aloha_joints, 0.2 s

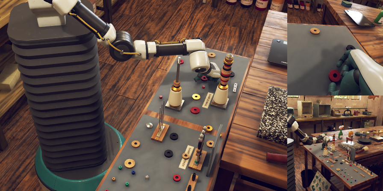R joints 37 9 54 39 -64 -23, 608 -211 865, -10 31 -94, 95 30 0, 25, tips 16 19 106, 16 75 108, 7 43 74, -10 40 66, -21 39 59. Torso joints 451. Base. Camera 100 -1384 1895, 14 72 -67, 98 -18 1
[0.652, 0.152, 0.940, 0.672, -1.119, -0.407, 0.27, 0.016, 0.019, 0.106, 0.016, 0.075, 0.108, 0.007, 0.043, 0.074, -0.010, 0.040, 0.066, -0.021, 0.039, 0.059, 0.451, 0.000, 0.000, 0.000]

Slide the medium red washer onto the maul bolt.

[0.659, 0.149, 0.902, 0.678, -1.094, -0.428, 0.27, 0.016, 0.019, 0.106, 0.016, 0.075, 0.107, 0.007, 0.043, 0.073, -0.010, 0.040, 0.066, -0.021, 0.039, 0.059, 0.451, 0.000, 0.000, 0.000]
